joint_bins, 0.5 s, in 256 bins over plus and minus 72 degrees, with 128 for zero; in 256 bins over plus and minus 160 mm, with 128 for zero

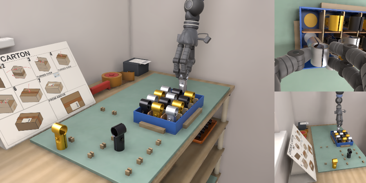R joints 11 129 -103 126 13 6 76, 79 -754 153, 23 3 -97, 97 11 23, 27, tips 0 -25 176, 15 24 178, -15 24 178. Torso joints 876. Base. Camera 949 -264 470, -70 -60 -38, -65 76 -1

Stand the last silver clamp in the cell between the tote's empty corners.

131 121 124 125 132 122 124 21 128 128 128 128 128 128 128 128 128 128 128 128 128
